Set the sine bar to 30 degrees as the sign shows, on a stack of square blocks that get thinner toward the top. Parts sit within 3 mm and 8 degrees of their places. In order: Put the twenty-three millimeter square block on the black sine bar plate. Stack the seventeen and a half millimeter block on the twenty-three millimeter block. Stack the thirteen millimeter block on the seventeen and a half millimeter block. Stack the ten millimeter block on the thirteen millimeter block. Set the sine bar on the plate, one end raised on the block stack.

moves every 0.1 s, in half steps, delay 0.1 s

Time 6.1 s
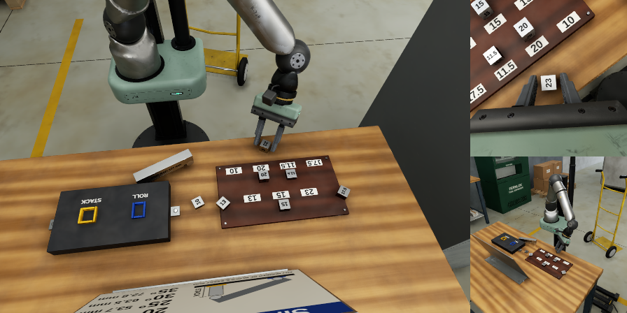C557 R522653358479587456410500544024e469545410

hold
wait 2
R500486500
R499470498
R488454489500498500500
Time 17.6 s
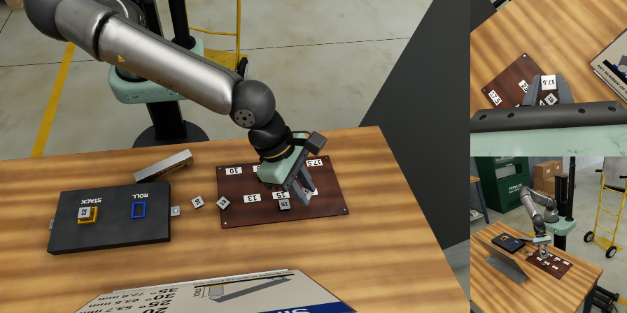C557 R536629310551580469448500414023e426565367

R395486500506506508500e426478519
R394488504504508507500e427470530
R395490510503512505500
R394494512501516502500
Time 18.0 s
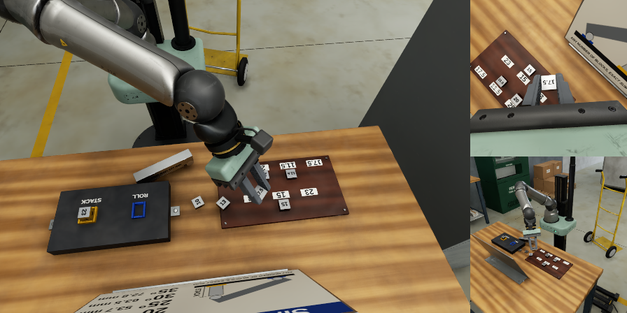C557 R512625310545584470445500417023e409560372

R394496514502520500500
R396496514500526500500
R396500514497530497500
R398502513495532497500
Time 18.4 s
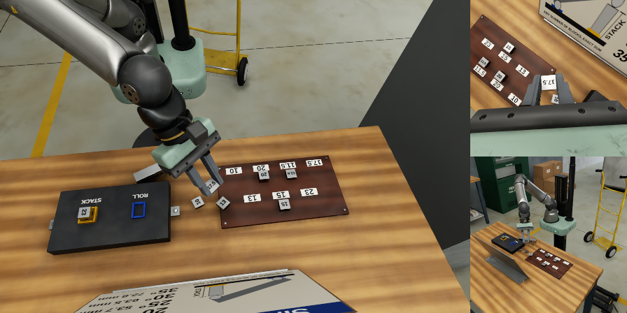C557 R489624313539585464432500427023e395550385

R401502510495534497500
R406504508495536495500
R408506507493536494500
R410508506491534496500
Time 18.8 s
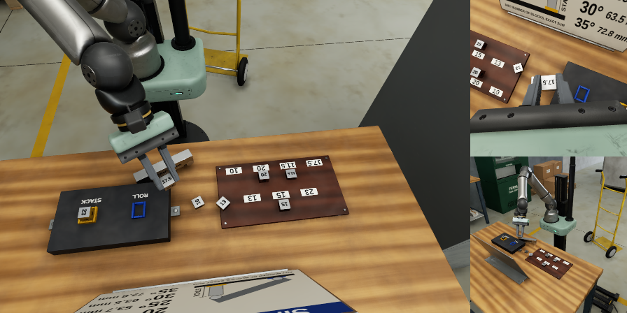C557 R467624315531582451415500447023e392539404

R409508503490534498500
R403508502492534498500
R397512502492532498500
R395516502492528498500
